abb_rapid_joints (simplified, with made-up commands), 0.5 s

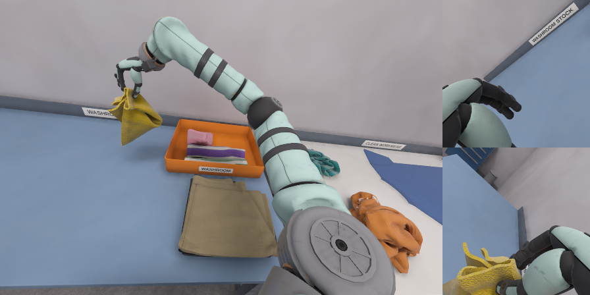R joints 97 66 -50 80 110 -78 30, 656 -209 1136, 19 11 -98, 84 49 22, 17, tips 14 27 105, 18 46 105, 4 67 105. L joints 100 89 -77 139 72 -73 99, 491 197 1003, 26 -4 -97, -95 16 -26, 54, tips 13 -6 104, 18 -73 105, 3 -73 105. Torso joints 179. Base. Head -46 29. Camera 168 -65 1309, 50 -63 -60, -70 -70 15
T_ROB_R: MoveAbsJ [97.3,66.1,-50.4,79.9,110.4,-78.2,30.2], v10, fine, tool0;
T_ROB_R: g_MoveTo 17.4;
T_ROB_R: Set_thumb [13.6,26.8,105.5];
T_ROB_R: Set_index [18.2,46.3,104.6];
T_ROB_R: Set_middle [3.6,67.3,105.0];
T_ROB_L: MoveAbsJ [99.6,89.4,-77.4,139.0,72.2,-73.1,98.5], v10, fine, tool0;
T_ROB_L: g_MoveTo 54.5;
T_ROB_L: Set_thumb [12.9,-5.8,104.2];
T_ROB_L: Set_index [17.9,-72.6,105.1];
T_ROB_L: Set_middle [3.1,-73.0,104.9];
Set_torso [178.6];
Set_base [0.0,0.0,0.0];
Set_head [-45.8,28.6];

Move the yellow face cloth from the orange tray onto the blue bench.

T_ROB_R: MoveAbsJ [99.2,56.8,-49.3,74.0,115.0,-80.0,21.7], v150, fine, tool0;
T_ROB_R: g_MoveTo 2.4;
T_ROB_R: Set_thumb [13.2,31.8,104.2];
T_ROB_R: Set_index [17.8,42.0,102.9];
T_ROB_R: Set_middle [3.6,67.3,104.9];
T_ROB_L: MoveAbsJ [99.6,89.4,-77.4,139.0,72.2,-73.1,98.6], v10, fine, tool0;
T_ROB_L: Set_thumb [12.9,-6.3,104.1];
T_ROB_L: Set_index [17.8,-72.2,105.1];
T_ROB_L: Set_middle [3.2,-72.6,104.8];
